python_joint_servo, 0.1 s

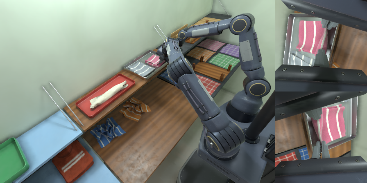R joints -16 34 -18 78 -6 40 -87, 647 -204 383, 50 10 -86, 87 -5 50, 4. L joints -22 58 26 57 -55 55 -31, 646 -120 384, 50 -21 -84, -87 -13 -48, 0. Torso joints 590. Base. Camera 50 659 1013, 55 -48 -69, -72 -69 -10
right.servo_j([-0.283, 0.587, -0.317, 1.366, -0.098, 0.693, -1.522])
right.gripper.move(0.004)
left.servo_j([-0.389, 1.018, 0.455, 0.994, -0.955, 0.961, -0.539])
left.gripper.move(0.000)
torso.move(0.590)
base.move(0.000, 0.000, 0.000)

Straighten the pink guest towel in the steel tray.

right.servo_j([-0.282, 0.583, -0.315, 1.374, -0.097, 0.680, -1.523])
right.gripper.move(0.014)
left.servo_j([-0.386, 1.009, 0.456, 1.003, -0.953, 0.962, -0.538])
